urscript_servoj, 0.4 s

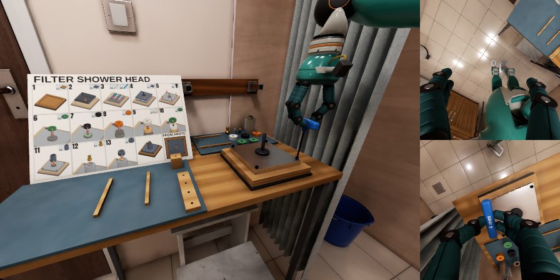R joints -42 73 58 124 91 -97 -26, 205 -521 154, 1 1 -100, 80 60 1, 10, tips 0 -14 145, 12 12 146, -12 15 146. L joints 123 76 -67 115 -54 104 -17, 342 184 389, 0 0 -100, 0 -100 0, 126, tips 0 75 145, 12 -74 147, -12 -74 147. Torso joints 465. Base. Head -52 22. Camera 165 -73 251, 58 -73 -37, -78 -62 0
servoj([-0.7244, 1.2759, 1.0124, 2.1695, 1.5801, -1.6901, -0.4623]) # right
rq_move(234) # right
set_thumb([0.000, -0.014, 0.145]) # right
set_index([0.012, 0.012, 0.146]) # right
set_middle([-0.012, 0.015, 0.146]) # right
servoj([2.1470, 1.3201, -1.1772, 2.0044, -0.9391, 1.8180, -0.2984]) # left
rq_move(0) # left
set_thumb([0.000, 0.075, 0.145]) # left
set_index([0.012, -0.074, 0.147]) # left
set_middle([-0.012, -0.074, 0.147]) # left
set_torso([0.465])
set_base([0.000, 0.000, 0.0000])
set_head([-0.9002, 0.3828])

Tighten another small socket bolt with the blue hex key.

servoj([-0.7379, 1.2841, 1.0200, 2.1607, 1.5891, -1.6803, 0.2499]) # right
rq_move(255) # right
set_thumb([0.000, 0.006, 0.136]) # right
set_index([0.012, 0.001, 0.141]) # right
set_middle([-0.012, -0.005, 0.137]) # right
servoj([2.1507, 1.3208, -1.1753, 2.0046, -0.9373, 1.8200, -0.2966]) # left
set_base([0.000, 0.000, -0.0002])
